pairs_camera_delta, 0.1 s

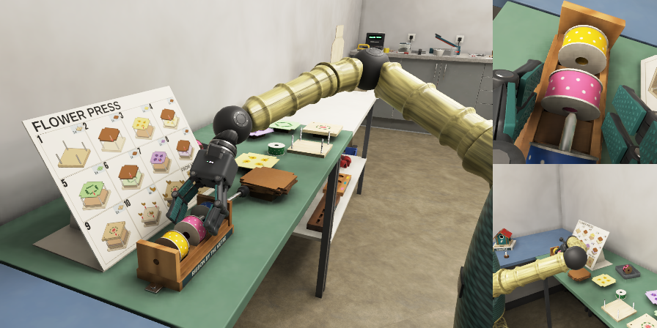R -104 110 760, -32 85 -42, -92 -16 37, 70. Camera 447, 2 -93 -36

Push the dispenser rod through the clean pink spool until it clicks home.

position x=+2 y=-30 z=-8 rotation rx=+3.3 ry=+0.5 rz=-1.2
